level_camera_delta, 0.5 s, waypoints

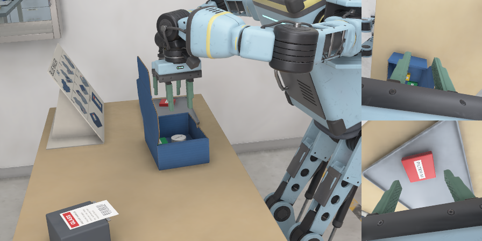R -85 632 1942, -3 97 -23, 99 0 -15, 78. L -23 449 1266, 1 100 0, -97 1 -25, 39. Base. Camera 1487, -2 36 93, 100 5 0

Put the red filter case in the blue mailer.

R499534501500500500500 L500500500 B500500500
